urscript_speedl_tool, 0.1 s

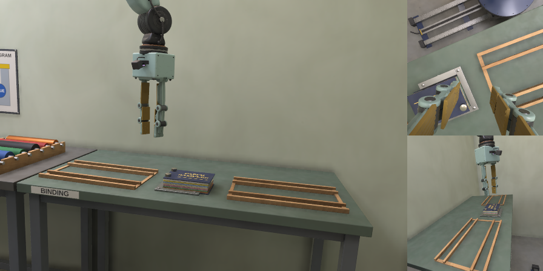R -162 171 1081, 0 100 0, -75 0 67, 56. Base. Camera 369, 1 17 99, 100 -5 0

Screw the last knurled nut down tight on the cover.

halt
